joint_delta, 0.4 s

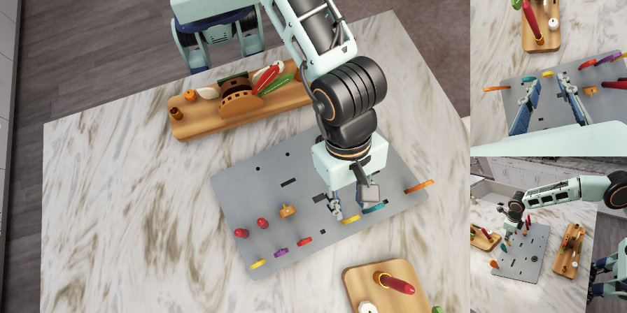R joints -16 53 3 56 -5 46 5, 764 221 146, 41 11 -91, 25 -97 0, 43. Torso joints 438. Camera 811 76 700, -33 -11 -94, 16 97 -17

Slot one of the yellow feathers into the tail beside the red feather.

R497551497464498478502500
